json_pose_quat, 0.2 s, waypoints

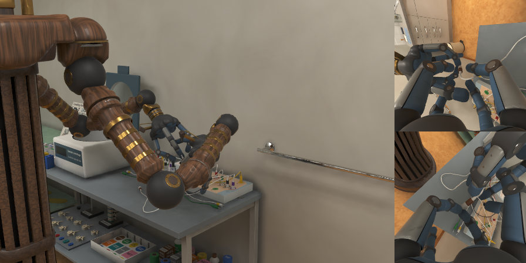R 497 -283 213, 0 71 -71, 100 -1 -1, 0, tips 0 -8 163, 114 0 178, 0 8 164, -114 0 178. L 497 -237 260, -1 -71 -71, -70 51 -50, 45, tips 0 32 179, 33 0 179, 0 -32 179, -32 0 179. Base. Camera -650 -1413 755, 71 66 -24, 68 -73 -1
{"right": {"position": [0.497, -0.283, 0.213], "rotation": [0.271, -0.658, -0.649, -0.269], "gripper": 0.000, "thumb": [0.000, -0.008, 0.163], "index": [0.114, 0.000, 0.178], "middle": [0.000, 0.008, 0.164], "ring": [-0.114, 0.000, 0.178]}, "left": {"position": [0.497, -0.237, 0.260], "rotation": [0.148, 0.351, -0.855, 0.352], "gripper": 0.045, "thumb": [0.000, 0.032, 0.179], "index": [0.033, 0.000, 0.179], "middle": [0.000, -0.032, 0.179], "ring": [-0.032, 0.000, 0.179]}, "base": [0.000, 0.000, 0.000]}

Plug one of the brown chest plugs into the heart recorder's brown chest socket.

{"right": {"thumb": [0.000, 0.001, 0.156], "middle": [0.000, -0.006, 0.151]}, "left": {"position": [0.497, -0.254, 0.242], "rotation": [0.147, 0.351, -0.854, 0.354], "index": [0.032, 0.000, 0.179], "middle": [0.000, -0.033, 0.179]}}
